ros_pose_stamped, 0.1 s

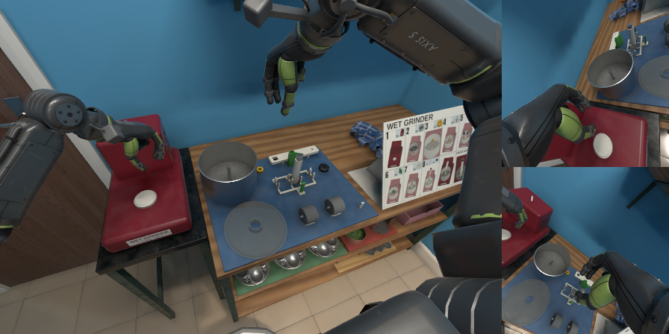R 444 -221 419, 0 0 -100, 100 0 0, 33, tips 15 22 124, 24 70 125, 6 70 125, -10 40 66, -22 39 60. L 572 75 245, -1 -1 -100, -65 76 0, 33, tips 15 -22 124, 24 -70 125, 6 -70 125, -10 -40 66, -22 -39 60. Base. Head -21 45. Camera 99 -30 627, 66 -25 -71, -35 -94 0
right_pose: {position: {x: 0.4444, y: -0.2209, z: 0.4190}, orientation: {x: -0.707, y: -0.707, z: 0.000, w: 0.001}}
right_gripper: {position: 0.0328}
right_thumb: {thumb_x: 0.0150, thumb_y: 0.0221, thumb_z: 0.1244}
right_index: {index_x: 0.0236, index_y: 0.0697, index_z: 0.1255}
right_middle: {middle_x: 0.0059, middle_y: 0.0699, middle_z: 0.1254}
right_ring: {ring_x: -0.0103, ring_y: 0.0397, ring_z: 0.0663}
right_little: {little_x: -0.0217, little_y: 0.0393, little_z: 0.0602}
left_pose: {position: {x: 0.5723, y: 0.0752, z: 0.2447}, orientation: {x: 0.347, y: -0.938, z: 0.002, w: 0.006}}
left_gripper: {position: 0.0327}
left_thumb: {thumb_x: 0.0150, thumb_y: -0.0220, thumb_z: 0.1244}
left_index: {index_x: 0.0238, index_y: -0.0697, index_z: 0.1255}
left_middle: {middle_x: 0.0058, middle_y: -0.0698, middle_z: 0.1254}
left_ring: {ring_x: -0.0102, ring_y: -0.0399, ring_z: 0.0663}
left_little: {little_x: -0.0215, little_y: -0.0390, little_z: 0.0598}
base: {forward: 0.0000, left: 0.0000, turn_left: 0.000}
head: {pan: -0.361, tilt: 0.785}

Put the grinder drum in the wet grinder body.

right_pose: {position: {x: 0.4444, y: -0.2210, z: 0.4189}, orientation: {x: -0.707, y: -0.707, z: 0.001, w: 0.001}}
right_gripper: {position: 0.0270}
right_thumb: {thumb_x: 0.0156, thumb_y: 0.0288, thumb_z: 0.1233}
right_index: {index_x: 0.0236, index_y: 0.0671, index_z: 0.1250}
right_middle: {middle_x: 0.0059, middle_y: 0.0670, middle_z: 0.1245}
right_ring: {ring_x: -0.0103, ring_y: 0.0403, ring_z: 0.0658}
right_little: {little_x: -0.0210, little_y: 0.0393, little_z: 0.0592}
left_pose: {position: {x: 0.5837, y: 0.0321, z: 0.2215}, orientation: {x: 0.264, y: -0.965, z: 0.003, w: 0.003}}
left_gripper: {position: 0.0271}
left_thumb: {thumb_x: 0.0156, thumb_y: -0.0287, thumb_z: 0.1233}
left_index: {index_x: 0.0233, index_y: -0.0671, index_z: 0.1250}
left_middle: {middle_x: 0.0058, middle_y: -0.0674, middle_z: 0.1244}
left_ring: {ring_x: -0.0102, ring_y: -0.0408, ring_z: 0.0657}
left_little: {little_x: -0.0207, little_y: -0.0392, little_z: 0.0596}
base: {forward: -0.0001, left: 0.0000, turn_left: 0.000}
head: {pan: -0.359, tilt: 0.785}
